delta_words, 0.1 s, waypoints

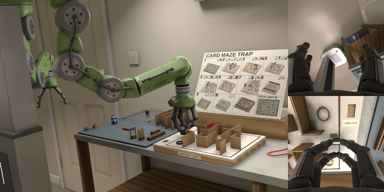R 134 397 1334, -1 100 -1, -74 0 68, 14, tips 19 -14 147, 18 16 147, -18 6 143, -18 -6 143. L -556 325 1833, 0 100 0, 97 0 23, 126, tips 18 74 147, 18 -74 147, -18 -74 147, -18 74 147. Base. Camera 462, -2 18 98, 99 10 0

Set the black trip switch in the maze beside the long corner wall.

R left 1 down 6 tipaway 0 close 14t500515494i500479491m500488494r500512494 L right 0 B501500500
